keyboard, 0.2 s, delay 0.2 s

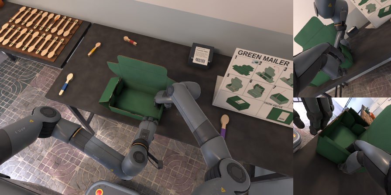R 81 861 402, 6 100 -3, -92 7 38, 3, tips 15 36 123, 24 55 123, 6 57 123, -14 59 120. L 26 817 279, 11 91 40, -24 42 -88, 21, tips 17 -28 123, 25 -66 125, 6 -64 124, -14 -66 121. Base. Camera 1659, 0 88 47, 100 0 0

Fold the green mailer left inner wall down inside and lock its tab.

R> x3 L> d1 w5 z2 middle 0 -2 1
